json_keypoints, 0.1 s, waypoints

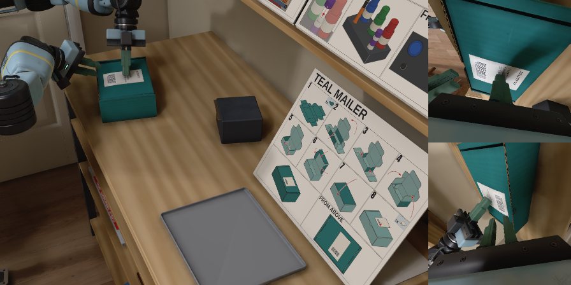R 552 5 934, 74 43 -52, -57 0 -82, 16. L 641 11 911, -12 -43 -89, 99 -5 -11, 0. Base. Camera 598 -1407 1667, 17 79 -59, 98 -21 0
{"right": {"points": [463.4, -46.6, 996.3, 562.4, 5.1, 948.8, 541.5, 4.9, 919.1]}, "left": {"points": [656.0, 63.0, 1018.2, 651.3, 10.7, 909.8, 631.5, 11.8, 912.0]}, "base": [0.0, 0.0, 0.000]}

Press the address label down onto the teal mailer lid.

{"right": {"points": [432.5, -42.3, 1017.7, 531.6, 8.4, 969.4, 510.5, 8.4, 939.8]}, "left": {"points": [657.0, 63.7, 1010.7, 651.9, 12.6, 901.8, 631.7, 13.5, 904.2]}, "base": [-0.4, -0.1, 0.000]}
